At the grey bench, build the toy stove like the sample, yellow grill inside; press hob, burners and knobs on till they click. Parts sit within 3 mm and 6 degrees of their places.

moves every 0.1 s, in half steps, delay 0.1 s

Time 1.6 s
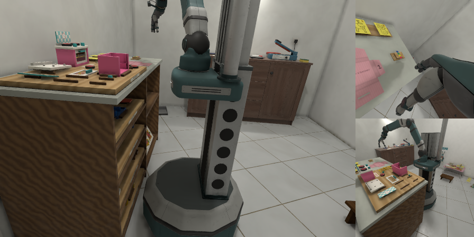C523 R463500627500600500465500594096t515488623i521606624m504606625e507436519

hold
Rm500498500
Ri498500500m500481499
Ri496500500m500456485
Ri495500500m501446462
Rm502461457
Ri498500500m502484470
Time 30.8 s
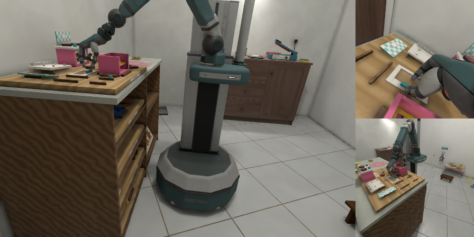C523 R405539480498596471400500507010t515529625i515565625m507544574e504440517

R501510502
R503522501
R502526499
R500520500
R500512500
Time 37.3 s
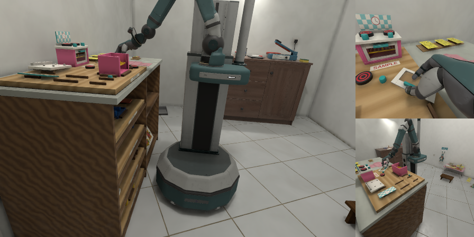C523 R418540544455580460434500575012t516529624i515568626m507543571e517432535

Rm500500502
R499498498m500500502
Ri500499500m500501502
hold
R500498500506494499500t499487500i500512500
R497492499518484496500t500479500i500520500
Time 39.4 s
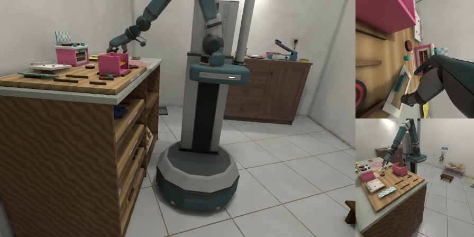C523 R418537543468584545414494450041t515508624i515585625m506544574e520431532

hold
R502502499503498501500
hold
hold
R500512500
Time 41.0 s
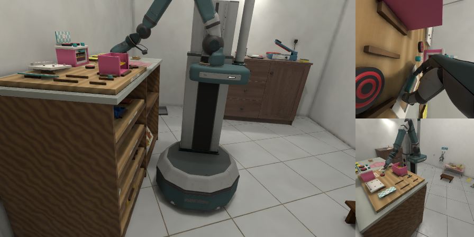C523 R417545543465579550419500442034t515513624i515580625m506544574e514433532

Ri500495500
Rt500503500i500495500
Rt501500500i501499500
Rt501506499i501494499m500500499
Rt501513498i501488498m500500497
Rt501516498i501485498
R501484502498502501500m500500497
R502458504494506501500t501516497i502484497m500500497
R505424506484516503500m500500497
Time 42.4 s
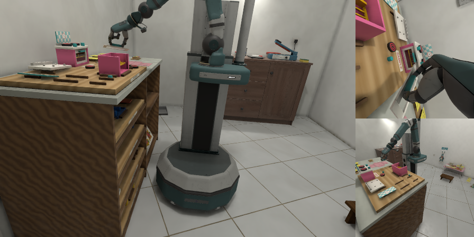C523 R420517546472589536407484466029t515516624i515576625m506544566e535427531

R505452511485516505500
R502480505492508501500
Rm500501499
hold
hold
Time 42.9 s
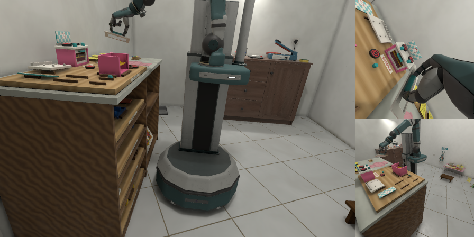C523 R421505547473592527404477482029t515516624i515575625m506544563e542427531

hold
hold
B504500501
B512500501
B521500502
B529500502
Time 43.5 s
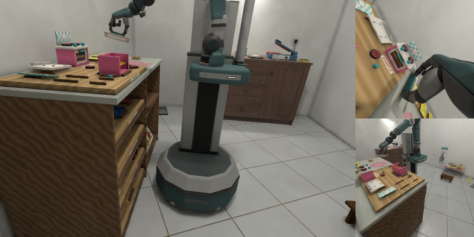C523 R421506546473592527404478482029t515516624i515575625m506545563e542427529

B537500503
B544500504
B550500505
B556500505
B561500505
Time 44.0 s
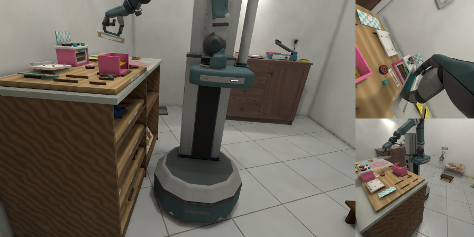C523 R419506523473592527404478481029t515516624i515575625m506545563e540427508

B566501506
B568501506
B570500505
B572500504
B571500506
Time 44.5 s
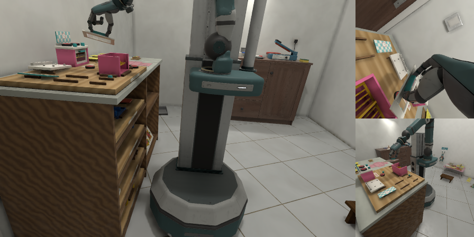C523 R416506486472592527405478479029t515516624i515575625m506545563e537427473

B570501506
B568501506
B564500504
B560500503
B555500504
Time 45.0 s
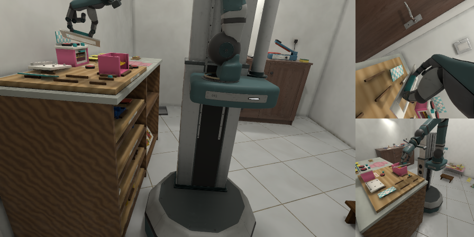C523 R414506446472592526405478477029t515516624i515575625m506545563e536427435

B549500505
B542500504
B535500504
B527500502
B519500501
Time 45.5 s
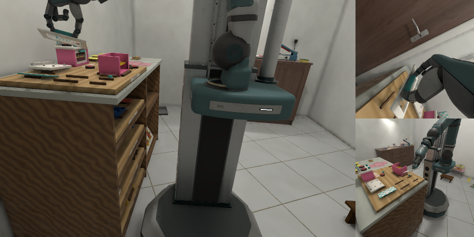C523 R413506419471592526406478476029t515516624i515575625m506545563e535427410

B511500501
B504500498
B500500488
B499500473
R498500501 B499500458
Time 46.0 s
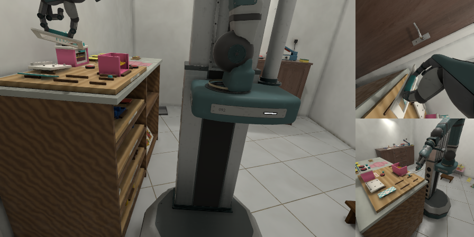C523 R413506414472592526405478476029t515516624i515575625m506545563e535427405

B500500447
R501500502 B500500437
R501498502 B500500431
B500500427
R501500502500500500500 B500500426
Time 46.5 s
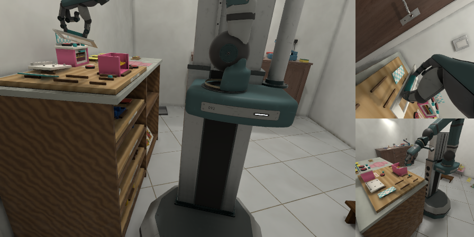C523 R414506441478592531403478496029t515516624i515575625m506545563e532427407

R500500500 B500500427
B500500432
R500500500 B500500441
B500500451
B500500463
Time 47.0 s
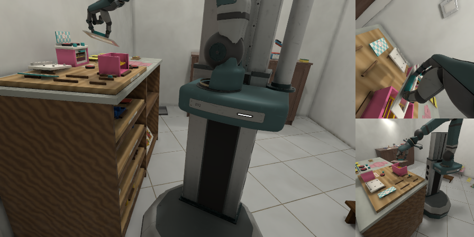C523 R424506473486592536405478521029t515516624i515575625m506545563e529427409

R500500500 B500500477
R498500499
R500500497
hold
hold
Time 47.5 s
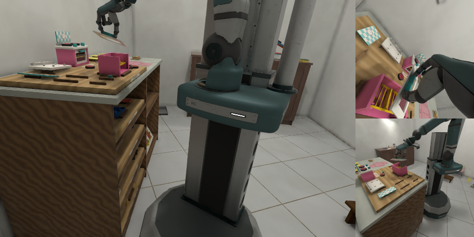C523 R428506481489592537407478528029t515516624i515575625m506545563e528427410

hold
R506496505491512508500
R513492510479526517500
R520494513470536525500
R525498517464544533500
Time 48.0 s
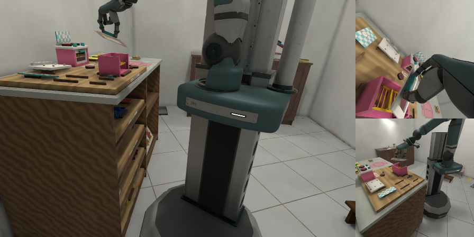C523 R429505482486594531411475538029t515516624i515575625m506545563e529427410

R526500518461548536500
R528502520460550537500
R529504521462550539500
R529504521462548539500
R529504518463548540500
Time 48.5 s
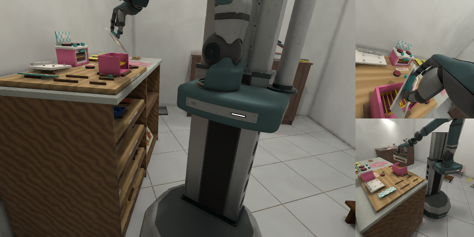C523 R435505485463593508447472580029t515516624i515575625m506545563e532426408

R530508516463546540500t502517497
R530512516463546540500
R529518515465544541500
R523524513472534532500
R517528508480524522500
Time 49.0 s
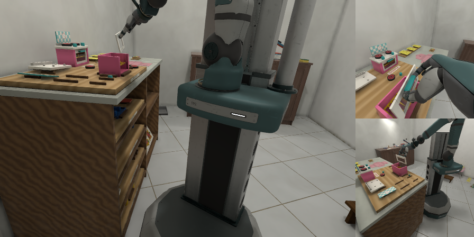C523 R441507489433574501493493600029t515516624i515575625m506545563e533426406

R511520506490512513500
R505508504
R502500501500500500500
hold
hold
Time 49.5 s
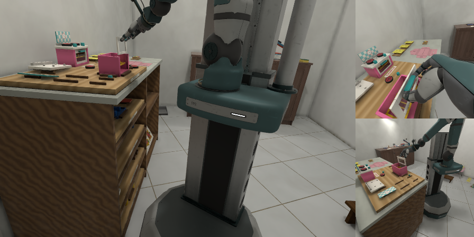C523 R443511490425566502505502600029t515516624i515575625m506545563e532426408

R499502502500500497500
R499504502
R500502500500500497500
R500500500
R500500500
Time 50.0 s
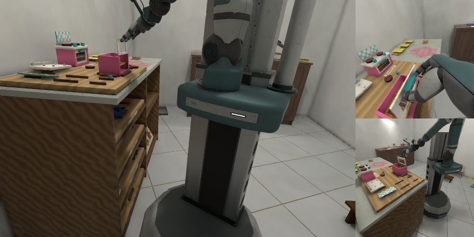C523 R443511491426568501504503600029t515516624i515575625m506545563e532426408

R500500500500500500500
R500500500t501515498i501486498
Rt501513498i501487498
R498502499t501512498i501489498
R498506499498500499500t501511499
R500508500t501510499i501490499
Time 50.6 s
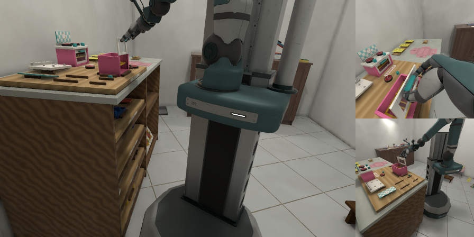C523 R443512491426568501504503600029t515516624i515576625m506545563e532426408

R500510500t501509499
R500510500i501491499
Rt500509499
Ri501491499
R503502500501500498500
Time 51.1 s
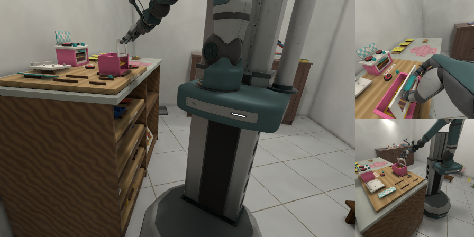C523 R443514491427568501504504600030t516516624i515576625m506545563e531426409

R506502499t498508499
R506502499501500498500
hold
hold
hold
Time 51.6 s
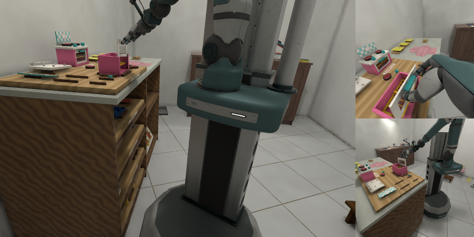C523 R444514490427569501504503600030t516516624i515576626m506545563e531426409

R500518500
R500538500i501492499
R499550502t497507499
R502550501t501506499i501495499
R502548501t501504500i500496500m500500501
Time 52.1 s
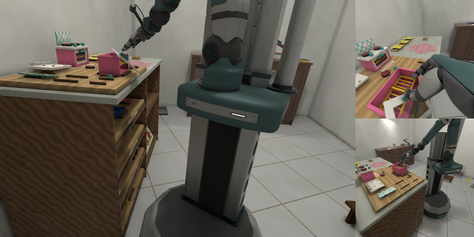C523 R444522490427569501504503600019t514523623i516569625m506545563e527427413

R500544500t501501501i499499501m500499511
R500526500t500501501i499499501m500499511
Rt500502501i499497501
Rt500504500i500495500
R500500500t500505500i500494500
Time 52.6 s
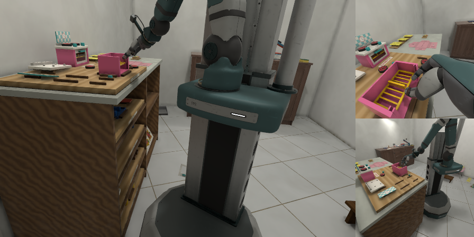C523 R444529490427569501504503600013t515526624i515565626m506543574e522428419

Rt500505500i501494500
Rt500494500i500509500
Rt500480500i500523499
hold
Ri500513500
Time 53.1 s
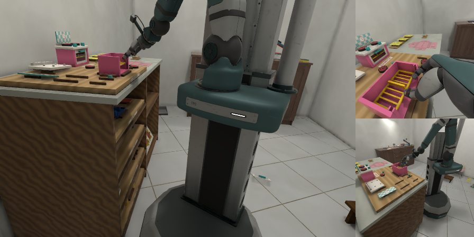C523 R444529491427569501504503600027t515518625i515576626m506544574e522428419

hold
hold
hold
hold
R500496500
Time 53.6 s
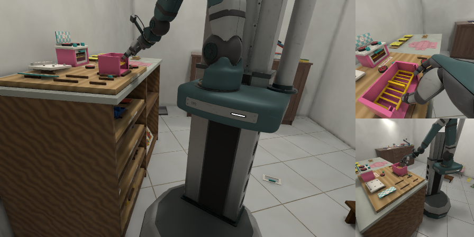C523 R444529491427569501504503600039t515510624i515584626m506544574e522428419

R500484500
R500472500
R501470498
R501474498
R500484500
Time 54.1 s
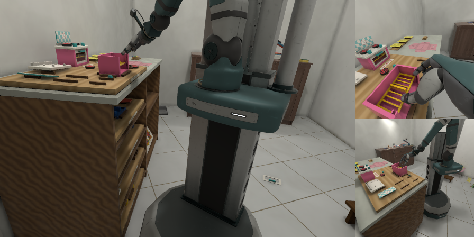C523 R444524490427569501504503600039t515510624i515584626m506544574e525427415

hold
hold
R500496500500498497500t500499500i500501500
R506484499501492486500t500498500i500502500
R514472498502486471500
R522474497502474456500
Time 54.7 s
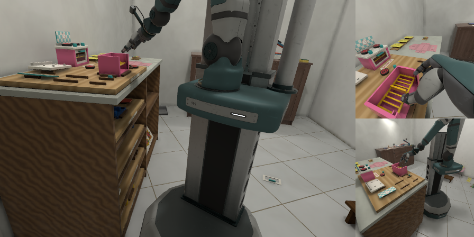C523 R445521490430572500502502600040t515509624i515584626m506544574e528427413

R530482498503464444500
R532488498500458442500
R532492498497454442500
R531496496495448445500
R531500496493446448500
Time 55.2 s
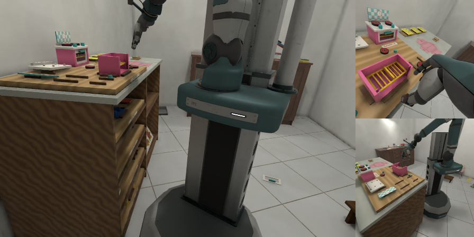C523 R454517489474595485471507595041t515508624i515585626m506544574e530426410

R534502496487444452500
R531502496486444456500
R525502497488454467500
R520500498490466477500
R511500499494480488500
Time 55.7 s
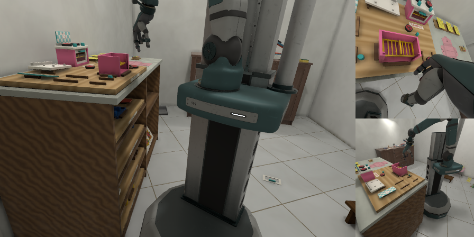C523 R464518488524594476437534570041t515508624i515585626m506544574e524427418

hold
hold
R491484485500498500500
R478468467499494502500
R460464441502488504500
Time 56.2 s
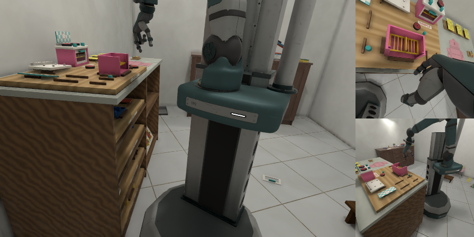C523 R465516487531592476433539563041t515508624i515585626m506544574e523428418

R445470421502484504500
R435480405501480506500
R430488399501478506500
R428492395502476507500
R428494395499476507500
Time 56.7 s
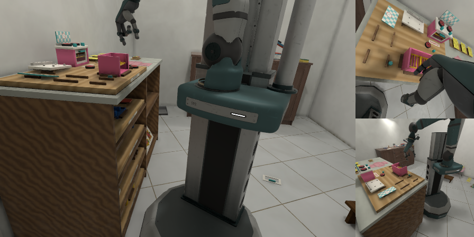C523 R451510466531593483422535552041t515508624i515585626m506544574e527427411

R426496393499478507500
R426496390499478507500
R427496389499478507500
R428496392498480509500
R431496397497482508500
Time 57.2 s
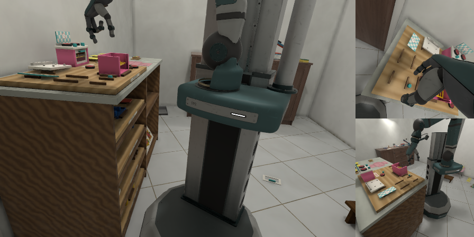C523 R433508440529595489411530533041t515508624i515585626m506544574e526427409

R436498404498484506500
R450498422498488506500
R465498441499492504500
R480500467499496502500
hold
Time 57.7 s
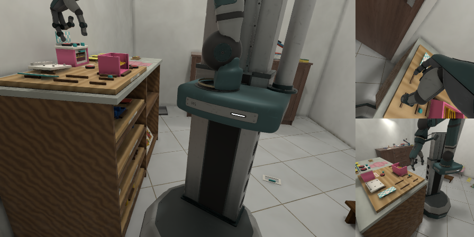C523 R419507419525596492406526520041t515508624i515585626m506544574e519428409

hold
hold
B500500501
B500500508
B500500521
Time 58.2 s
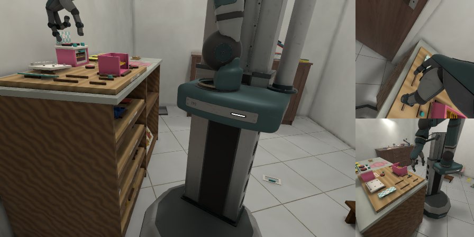C523 R418507417525596491406526520041t515508624i515585626m506544574e518428409

R501500498 B500500538
R500500497 B500500551
B500500562
R501498499 B500500568
B500500572
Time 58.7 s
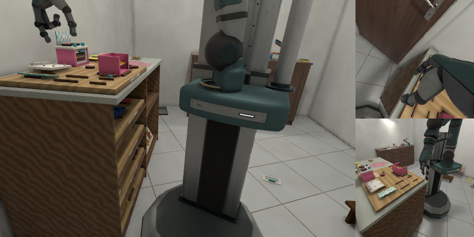C523 R420507399526596495404526506041t515508624i515585626m506544574e520428405

B500500571
B500500568
B500500561
B500500551
B500500537
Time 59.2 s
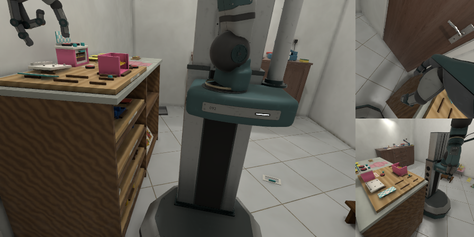C523 R429507369527596502405526481041t515508624i515585626m506544574e524428401

R498500501 B500500523
hold
R498500501 B496500501
B489500499
R501500502 B482500499
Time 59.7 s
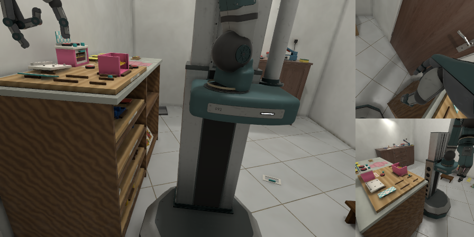C523 R433507361526596504407526474041t515508624i515585626m506544574e526428400

B475500499
B469500499
B462500500
B457500500
B451500500
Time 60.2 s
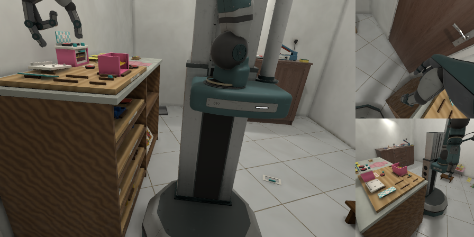C523 R434507375526596504407526474041t515508624i515585626m506544574e527428414

B447500500
B442500500
B438500500
B434500500
B431500500
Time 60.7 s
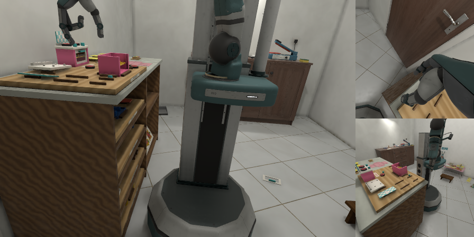C523 R437507405526596504407526474041t515508624i515585626m506544574e530428444

B429500500
B428500500
B427500500
R500500500 B427500500
B426500499
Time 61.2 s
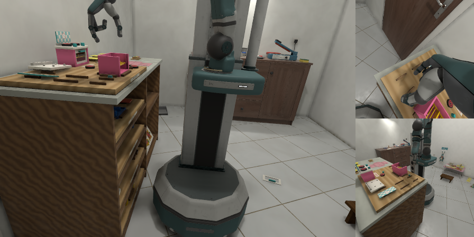C523 R441507443526596504407526474041t515508624i515585626m506544574e534428482

B427500499
B429500500
B432500500
B435500500
B438500500
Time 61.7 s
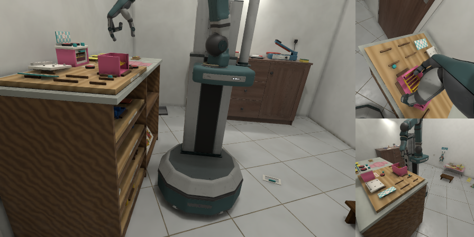C523 R445507482526596504407526474041t515508624i515585626m506544574e538428520

B442500500
B447500500
B452500500
B457500500
B463500500
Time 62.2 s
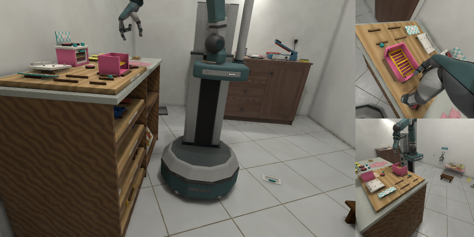C523 R448507512526596504407526474041t515508624i515585626m506544574e541428550

B470500500
B476500500
B483500500
B490500500
hold
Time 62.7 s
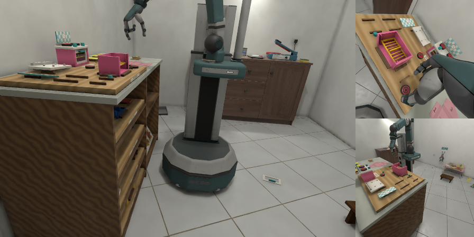C523 R449507527526596504407526474041t515508624i515585626m506544574e542428566

hold
R500500496
R509500481500496500500
R520500461500490500500
R532500435500484500500
